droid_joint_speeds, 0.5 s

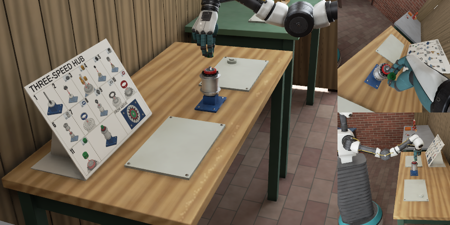R joints 68 21 55 49 -109 -64, 621 -321 184, -1 1 -100, 39 92 0, 20, tips 15 29 125, 24 64 125, 7 65 125, -10 43 58, -21 41 52. Torso joints 307. Base. Camera 751 1228 735, 2 -89 -45, -100 1 -6

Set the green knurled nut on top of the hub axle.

[0.24, -0.17, -0.54, -0.14, -0.04, -0.60, 0.95, 0.000, 0.000, 0.000, 0.000, 0.000, 0.000, 0.000, 0.000, 0.000, 0.000, 0.000, 0.000, 0.000, 0.000, 0.000, 0.000, 0.000, 0.000, 0.000]
